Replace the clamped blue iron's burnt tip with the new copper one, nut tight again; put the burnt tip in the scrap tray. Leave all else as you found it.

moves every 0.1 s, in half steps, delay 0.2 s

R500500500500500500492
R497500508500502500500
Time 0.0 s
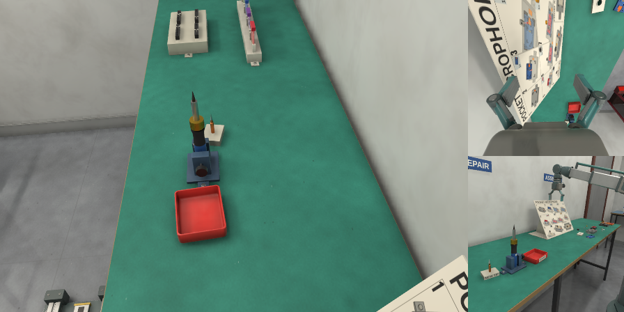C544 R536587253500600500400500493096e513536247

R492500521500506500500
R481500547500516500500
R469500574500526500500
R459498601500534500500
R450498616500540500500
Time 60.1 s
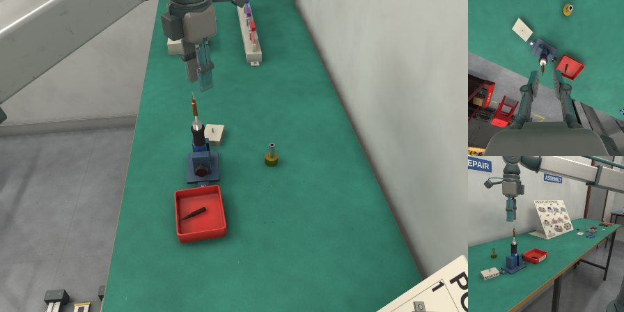C544 R484597399500600500560500420028e470543378

R609572509500508500500
R590594507500508500500
R570612506500508500500
R550618504500508500500
R531616502500508500500
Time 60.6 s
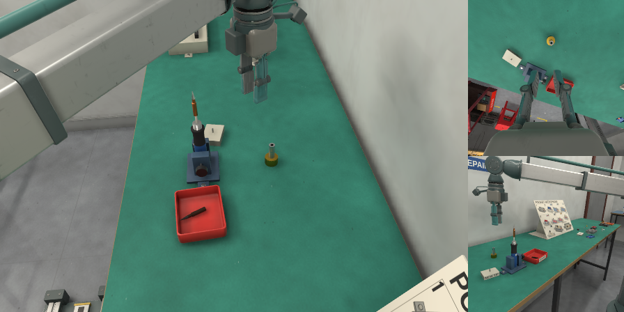C544 R508608401500600500555500417028e493553381

R515598500
R506572499
R502544499
R500526500
hold
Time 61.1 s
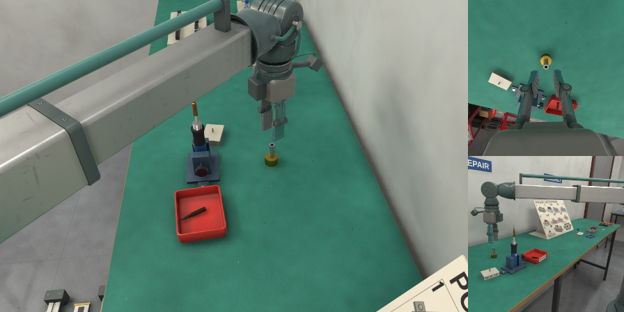C544 R515631401499600500551500414028e500573382

R498506501500502500500
hold
R500500500
hold
hold
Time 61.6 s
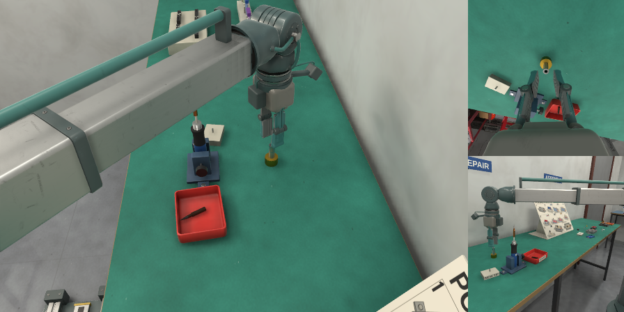C544 R515634401500600500551500414028e500577382

R500510500
R500522500500500500496
R500538500
R500548500
R500544500
R500536500
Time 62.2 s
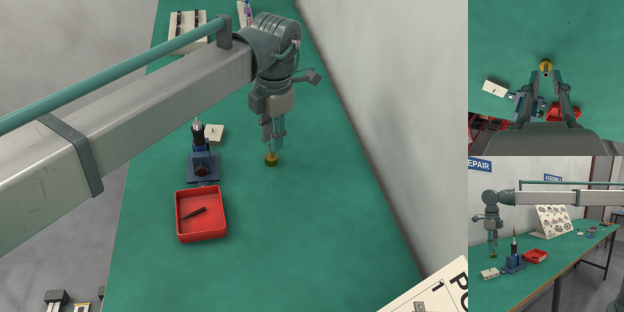C544 R515639401500600500550500414024e500579382

R500522500
R500512500
hold
hold
R500500500500500500476
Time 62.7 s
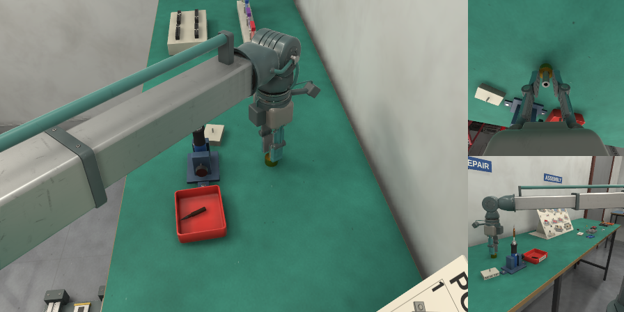C544 R515645401500600500550500414024e500586382

hold
hold
hold
hold
hold
hold
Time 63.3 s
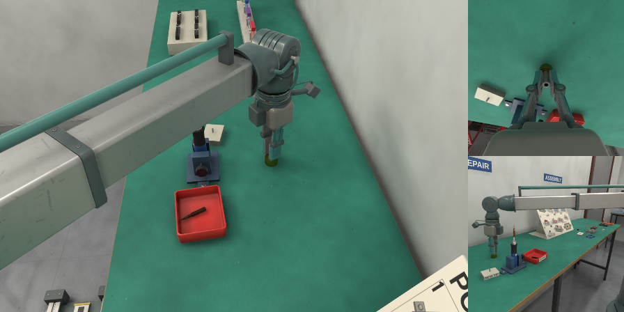C544 R515645401500600500550500414012e500586382

hold
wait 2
R500488500
R498474501
R498454501500498500500
R498436501500496500500
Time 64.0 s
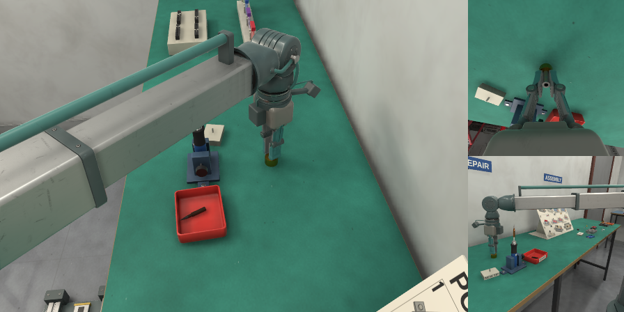C544 R515644401500600500550500414011e500586382

R496410500500494500500
R493386499500492500500
R484370498500492500500
R477366497500490500500
R466370497500490500500
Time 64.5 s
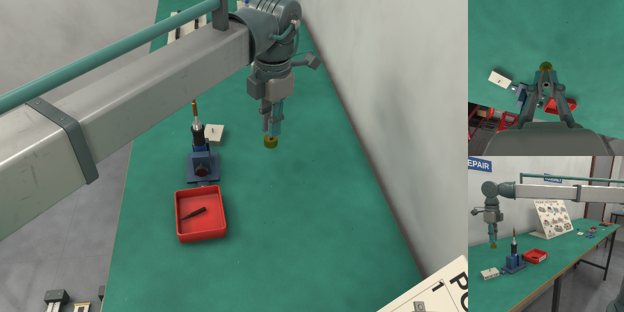C544 R514626401500600500554500416011e499572382

R455372496500490500500
R437382495500488500500
R421394493500488500500
R401414493500488500500
R388436492500490500500
